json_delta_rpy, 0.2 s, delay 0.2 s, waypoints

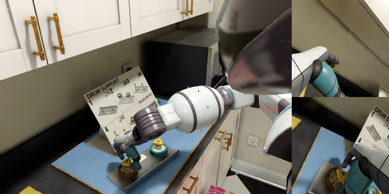R 597 -299 985, 0 -1 -100, 95 -30 0, 28, tips 24 24 133, 24 92 135, 8 54 92. L 661 119 1156, 31 -93 -22, -94 -25 -25, 119, tips 21 13 152, 30 -130 154, 6 -130 154. Camera 147 220 1591, 51 -74 -44, -84 -55 -4

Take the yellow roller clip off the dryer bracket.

{"right": {"position": {"x": -0.2, "y": -0.4, "z": -1.3}, "rotation": {"roll": 0.5, "pitch": -0.5, "yaw": 0.3}, "grip": 0.17, "thumb": {"thumb_x": 0.0, "thumb_y": 5.0, "thumb_z": 0.0}, "index": {"index_x": 1.0, "index_y": -5.0, "index_z": 0.0}, "middle": {"middle_x": 0.0, "middle_y": 0.2, "middle_z": -0.5}}, "left": {"position": {"x": -0.1, "y": -0.2, "z": -0.6}}}
